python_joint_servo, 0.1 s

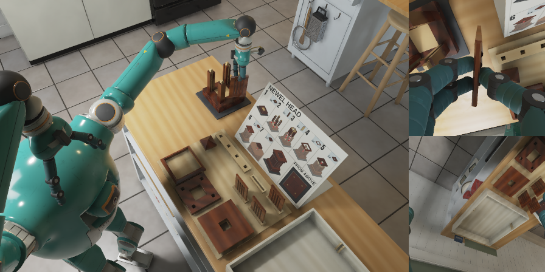R joints 162 53 -61 96 -40 115 -173, 209 -54 566, 26 0 -96, 0 100 0, 126, tips 0 -75 146, 12 74 147, -12 74 147. L joints 90 104 -64 66 -81 104 -76, 399 641 293, -1 3 -100, 47 -88 -3, 0, tips 0 8 145, 12 -9 147, -12 -9 146. Torso joints 451. Base. Camera 599 -312 1194, -21 56 -80, 94 34 0
right.servo_j([2.824, 0.932, -1.069, 1.678, -0.695, 2.008, -3.011])
right.gripper.move(0.126)
right.move_thumb(0.000, -0.075, 0.146)
right.move_index(0.012, 0.074, 0.147)
right.move_middle(-0.012, 0.074, 0.147)
left.servo_j([1.576, 1.812, -1.117, 1.148, -1.411, 1.820, -1.322])
left.gripper.move(0.000)
left.move_thumb(0.000, 0.008, 0.145)
left.move_index(0.012, -0.009, 0.147)
left.move_middle(-0.012, -0.009, 0.146)
torso.move(0.451)
base.move(0.000, 0.000, 0.000)

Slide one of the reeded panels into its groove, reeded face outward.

left.servo_j([1.601, 1.804, -1.101, 0.963, -1.500, 1.892, -1.314])
left.move_thumb(0.000, -0.016, 0.131)
left.move_index(0.012, 0.012, 0.137)
left.move_middle(-0.012, 0.010, 0.137)
